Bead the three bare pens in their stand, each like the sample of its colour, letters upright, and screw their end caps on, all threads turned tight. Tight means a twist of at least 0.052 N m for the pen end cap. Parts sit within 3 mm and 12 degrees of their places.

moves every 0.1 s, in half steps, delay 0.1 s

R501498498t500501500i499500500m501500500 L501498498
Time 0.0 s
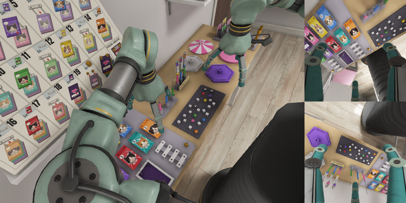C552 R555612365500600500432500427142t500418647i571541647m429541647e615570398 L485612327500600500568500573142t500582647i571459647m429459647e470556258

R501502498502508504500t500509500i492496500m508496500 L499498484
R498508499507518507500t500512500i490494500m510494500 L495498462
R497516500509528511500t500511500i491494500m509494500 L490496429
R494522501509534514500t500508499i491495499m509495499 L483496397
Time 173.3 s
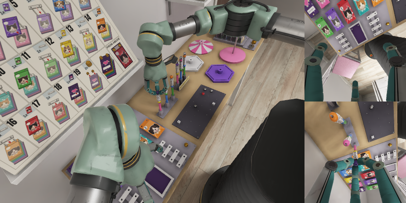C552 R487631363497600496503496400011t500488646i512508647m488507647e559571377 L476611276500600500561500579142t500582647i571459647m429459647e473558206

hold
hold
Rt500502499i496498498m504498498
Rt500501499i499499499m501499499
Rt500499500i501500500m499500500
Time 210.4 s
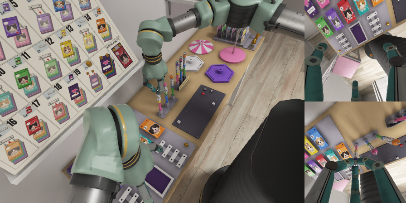C552 R487629363497600496598502480009t500488646i511506646m489506647e559563376 L476612276500600500561500579142t500582647i571459647m429459647e473558206

R503496500497654495500
R503496500497652495500
R504496501495652496500
R503498500495652496500
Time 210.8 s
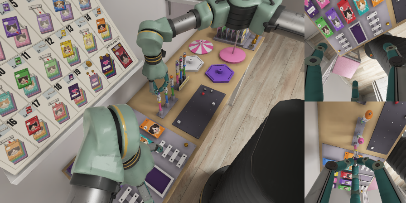C552 R488629363497600497553498415009t500488646i511507647m489506647e559564376 L476612276500600500561500579142t500582647i571459647m429459647e473558206

R506498500495654496500
R504498498494654495500
R504496498495652493500e495524496
R503496500495652493500
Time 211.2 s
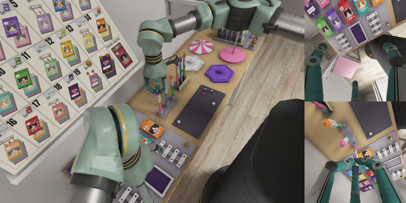C552 R488629363497600497474496403009t500489646i511507647m489506647e559566377 L476611276500600500561500579142t500582647i571459647m429459647e473558206

R503496500495652493500
R503496500497654495500
R504498501495646496500
R504498501497608497500
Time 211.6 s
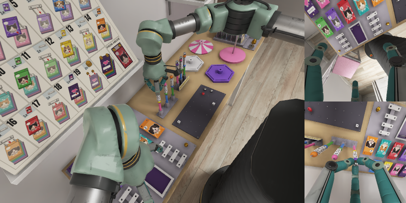C552 R487629363498600496412496452009t500489646i511507647m489506647e559569377 L476612276500600500561500579142t500582647i571459647m429459647e473558206

hold
Rt500504499i493496496m507496496
R503496500500510500500
hold
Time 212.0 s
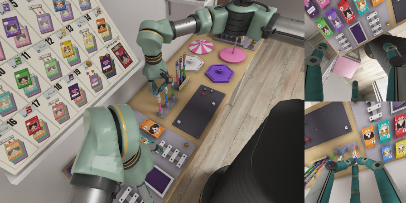C552 R488629363497600496400497497009t500488646i511507647m489506647e559571377 L476611276500600500561500579142t500582647i571459647m429459647e473558206

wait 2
Rt500504498i494498497m505497497
Rt500501499i498499499m502499499
Rt500499500i501500500m499500500
Rt500498500i502501500m498501500
Rt500497500i503502500m497502500
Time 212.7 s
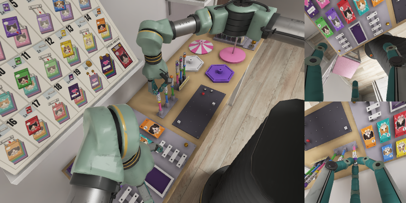C552 R487628363497600496400497499011t500487647i513506647m488507647e559571377 L476612276500600500561500579142t500582647i571459647m429459647e473558206

Rt500496500i503502500m497502500
Rt500496500
Ri501501500
hold
hold
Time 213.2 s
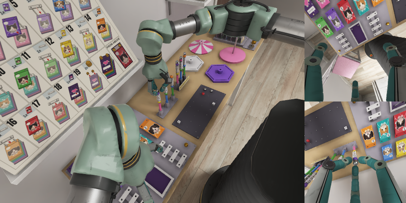C552 R487628363497600496400497499019t500482647i516508647m485509647e559571377 L476612276500600500561500579142t500582647i571459647m429459647e473558206

R506500500500492500500
R506500500502454501500
R504500498503410503500
R503498500503374505500
R503496500503358505500
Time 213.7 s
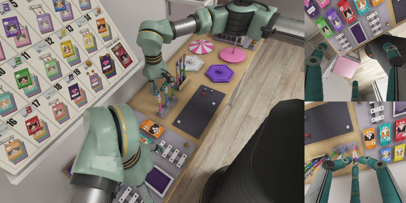C552 R488629363497600497402497481019t500482647i516509647m485509647e559570377 L476612276500600500561500579142t500582647i571459647m429459647e473558206

R503496500503350505500
R504496501505348507500
R503498500505348507500
R506498500505348507500
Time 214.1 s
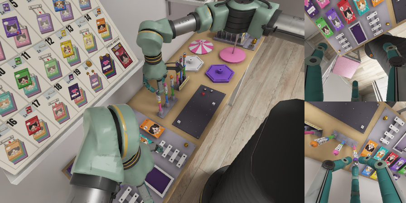C552 R487629363497600496444495418019t500482647i516509647m485509647e559568377 L476612276500600500561500579142t500582647i571459647m429459647e473558206

R504498498503348505500
R503496500505346507500
R503496500505346507500
R504498501505348507500
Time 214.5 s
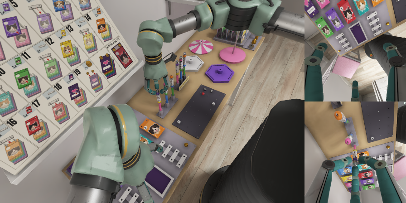C552 R488629363497600496521497402019t500482647i516509647m485509647e559565377 L476611276500600500561500579142t500582647i571459647m429459647e473558206

R504498501506348505500
R504498501506348505500
R503496500506348505500
R503496500503346505500
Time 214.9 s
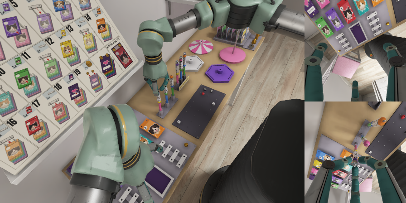C552 R488629363497600497586501448019t500482647i516509647m485509647e559563376 L476612276500600500561500579142t500582647i571459647m429459647e473558206

R504498498503346505500
R506498500503346505500
R504498501505348507500
R503496500505348507500
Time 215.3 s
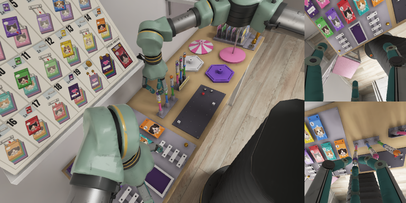C552 R488629363497600496596504527019t500482647i516509647m485509647e559561376 L476612276500600500561500579142t500582647i571459647m429459647e473558206

R503496500505348507500
R504498498503348505500
R504498498503348505500
R504498501505346507500
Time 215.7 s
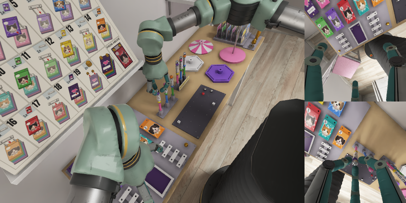C552 R488629363497600496546505588019t500482647i516509647m485509647e559560375 L476611276500600500561500579142t500582647i571459647m429459647e473558206

R504498501505346507500
R504498501505346507500
R503496500506348505500
R503496500505356504500
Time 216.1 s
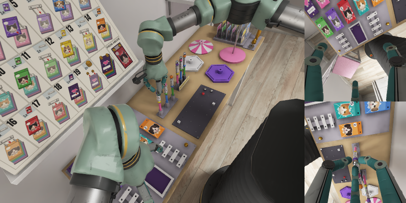C552 R488629363497600496467503594019t500482647i516509647m485509647e559559375 L476612276500600500561500579142t500582647i571459647m429459647e473558206

R503496500503392503500
hold
hold
hold
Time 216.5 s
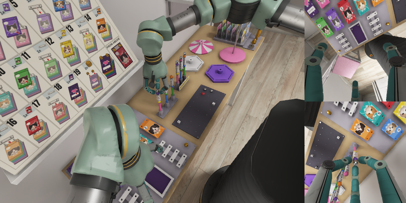C552 R488629363498600496417500556019t500482647i516509647m485509647e559558374 L476612276500600500561500579142t500582647i571459647m429459647e473558206

hold
hold
Rt500505500i496498500m504498500
Ri495498500
Rt500506500i495498500m505497500
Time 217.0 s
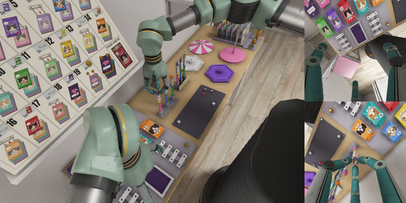C552 R488629363498600496415500553019t500482647i515509647m485509647e559558374 L476611276500600500561500579142t500582647i571459647m429459647e473558206

Rt500506500i495497500m505497500
Rt500502499i498499499m502499499
Rt500504497i494496496m506497496
Rt500507495i489494493m510494493
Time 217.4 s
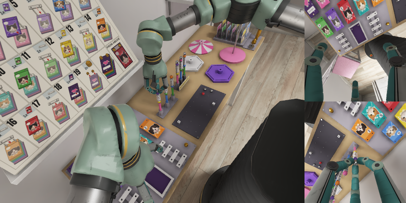C552 R488629363498600496415500553010t500488648i512507648m489507648e559558374 L476611276500600500561500579142t500582647i571459647m429459647e473558206

Rt500508496m510494494
R504498498500506500500
R504498498500544500500i490494494
R504498498498588499500
